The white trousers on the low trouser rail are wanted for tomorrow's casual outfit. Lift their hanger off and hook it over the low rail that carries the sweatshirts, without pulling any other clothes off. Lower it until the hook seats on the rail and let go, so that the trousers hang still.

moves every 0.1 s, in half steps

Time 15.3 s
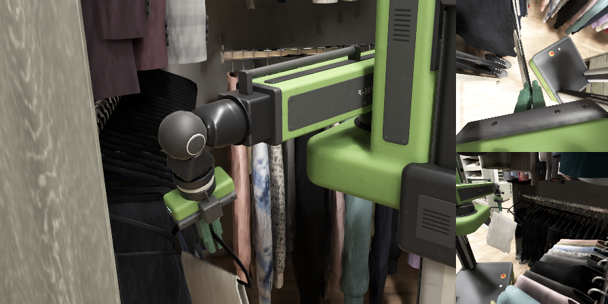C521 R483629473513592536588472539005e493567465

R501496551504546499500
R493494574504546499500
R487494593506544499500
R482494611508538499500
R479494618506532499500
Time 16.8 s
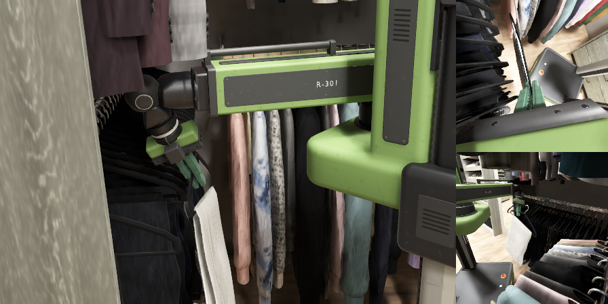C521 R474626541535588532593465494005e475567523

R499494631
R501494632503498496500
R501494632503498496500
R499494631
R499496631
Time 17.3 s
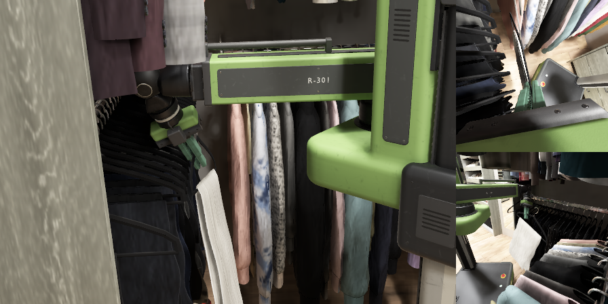C521 R474625565537587533592463493005e474567545

R499496631502500498500
R499496631
R497498631
R499498631
R501500632502498500500
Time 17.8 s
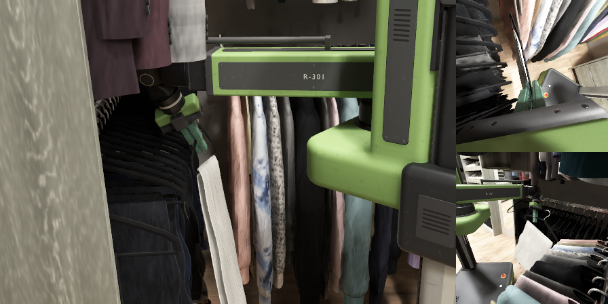C521 R474625595538586532592462493005e473567567

R504500630502498502500
R505500630
R507500630502498502500
R509500631
R515500632502498502500
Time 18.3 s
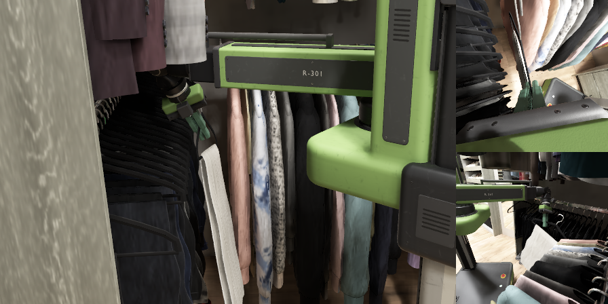C521 R476625622537587533593463493005e474567589

R518500630
R524500629504498503500
R526498627
R531498624
R533498618502498500500
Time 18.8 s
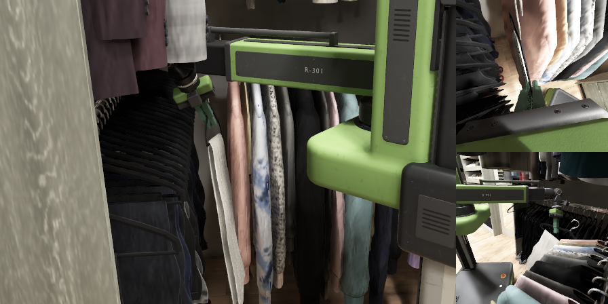C521 R481626648535588534594465494005e478567611

R532500604
R528500589
R523500568
R517498549502500500500
R510498528
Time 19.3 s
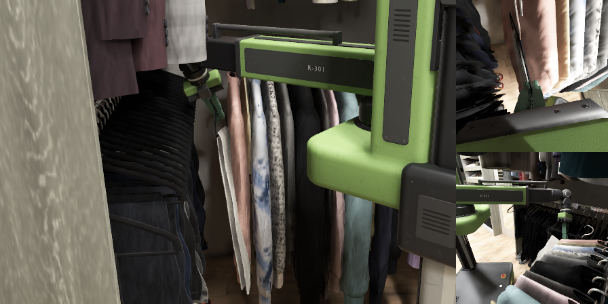C521 R486626665535587534594465494005e482567626

hold
R502500502
hold
hold
hold
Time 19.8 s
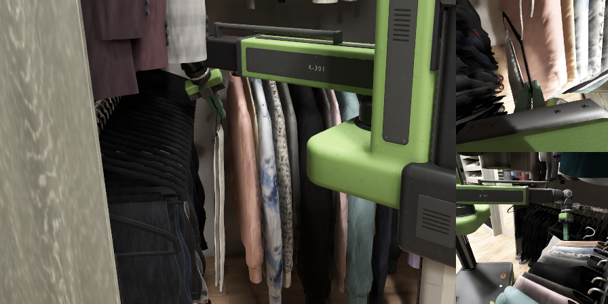C521 R487626667534587535594466494005e483567627

hold
R500500500500500502500
hold
hold
hold
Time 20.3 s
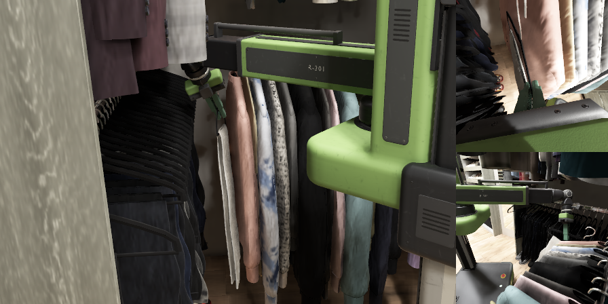C521 R487626667534587534594466494005e483567627

hold
R499500510
R497502522498498502500
R496502542
R497502560498496502500
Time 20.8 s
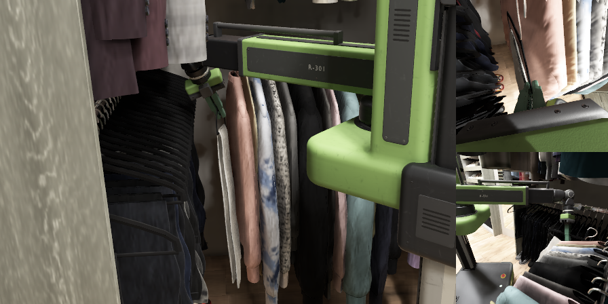C521 R487626670534588534594466495005e482567630

R500502581498496502500
R504502596498494502500
R511502605498494502500
R517500608500494500500
R532498598502496500500
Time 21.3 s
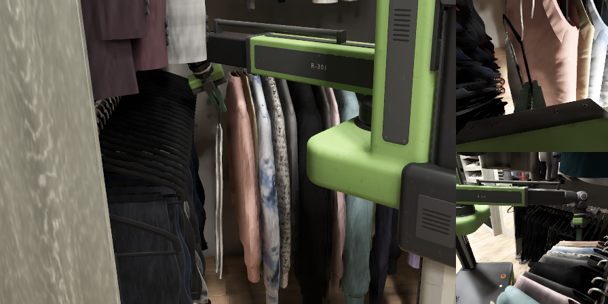C521 R488627689532589533594466499005e483567648

R547496582504494499500
R558494561508494499500
R560490545512496502500
R549486535518498503500
R540478532524502503500
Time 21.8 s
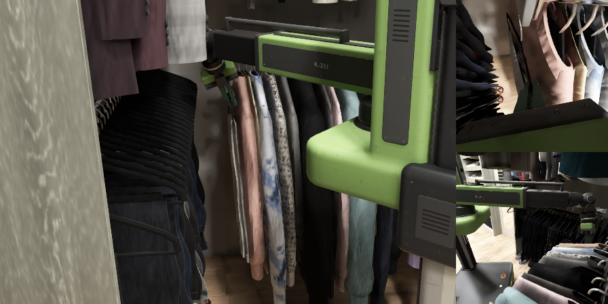C521 R498626702530587539594467501006e493567656

R518476527526500504500
R505474523528498504500
R499472524527498506500
R496470526528498504500
R498464528528500502500
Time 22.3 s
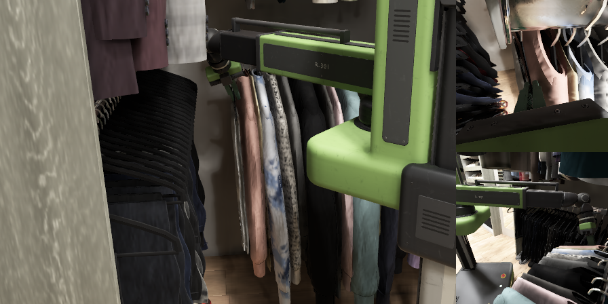C521 R499621707527580553596471496006e496567651

R498458526530498500500
R501454520531496498500
R500452512531496498500
R502452498529494498500
R502454486527494498500
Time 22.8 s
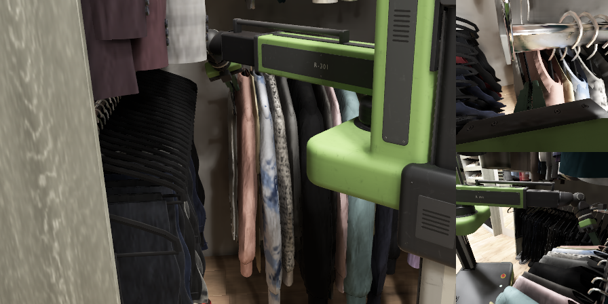C521 R499614711526569567596472493006e497567646

R502462470522494499500
R500472460516496500500
R501488452506498499500
R499502449498500500500
R501516454490500499500
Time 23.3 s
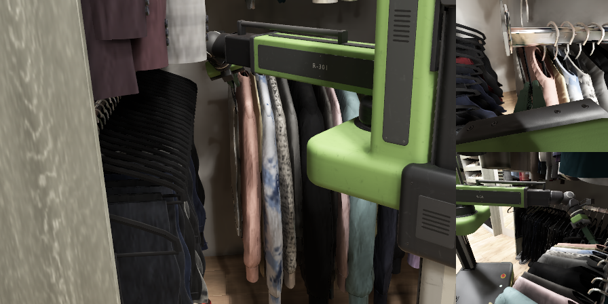C521 R499610703524563574596471493006e499567635

R500522460486500500500
R499524465486500500500
R498526471484500500500
R499522480486502500500
R500520488486504502500
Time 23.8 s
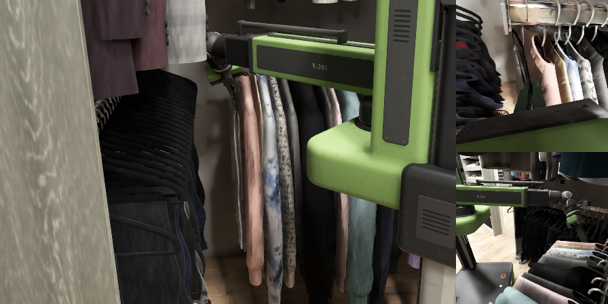C521 R499614697524570567595470496006e499567633

R501522496486506502500
R500524502486506502500
R499522504488504502500
hold
hold
